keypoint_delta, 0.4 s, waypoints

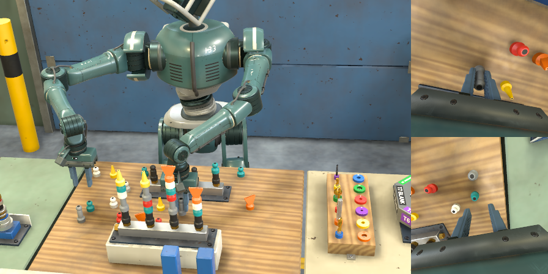R -453 1073 1565, -1 100 1, -99 -1 16, 36. L -139 1144 1506, 0 100 0, -99 0 13, 18. Base. Camera 1179, -3 51 86, 100 6 0

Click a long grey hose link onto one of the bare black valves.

R500500500 L520413555505499484492499517 B500500500
